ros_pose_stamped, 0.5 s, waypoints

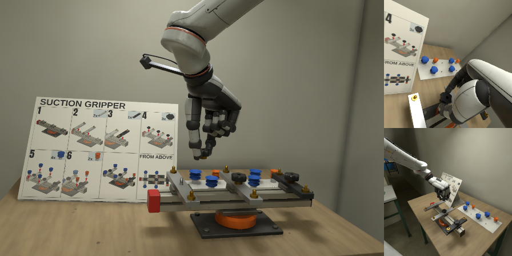R 596 -27 178, 1 -1 -100, 35 -94 1, 16, tips 21 41 176, 22 93 178, 9 64 89, -14 60 80, -31 59 72. Base. Camera -34 497 363, 78 -60 -16, -60 -80 6
pose: {position: {x: 0.5960, y: -0.0274, z: 0.1780}, orientation: {x: 0.984, y: 0.178, z: 0.002, w: 0.006}}
gripper: {position: 0.0164}
thumb: {thumb_x: 0.0212, thumb_y: 0.0409, thumb_z: 0.1762}
index: {index_x: 0.0218, index_y: 0.0933, index_z: 0.1776}
middle: {middle_x: 0.0094, middle_y: 0.0639, middle_z: 0.0886}
ring: {ring_x: -0.0141, ring_y: 0.0604, ring_z: 0.0796}
little: {little_x: -0.0311, little_y: 0.0592, little_z: 0.0720}
base: {forward: 0.0000, left: 0.0000, turn_left: 0.000}

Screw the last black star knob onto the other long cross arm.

pose: {position: {x: 0.5636, y: 0.0431, z: 0.1716}, orientation: {x: 0.984, y: 0.178, z: -0.003, w: -0.001}}
gripper: {position: 0.0013}
thumb: {thumb_x: 0.0230, thumb_y: 0.0547, thumb_z: 0.1729}
index: {index_x: 0.0238, index_y: 0.0799, index_z: 0.1741}
middle: {middle_x: 0.0094, middle_y: 0.0639, middle_z: 0.0885}
ring: {ring_x: -0.0143, ring_y: 0.0601, ring_z: 0.0798}
little: {little_x: -0.0305, little_y: 0.0591, little_z: 0.0720}
base: {forward: 0.0001, left: -0.0001, turn_left: 0.000}
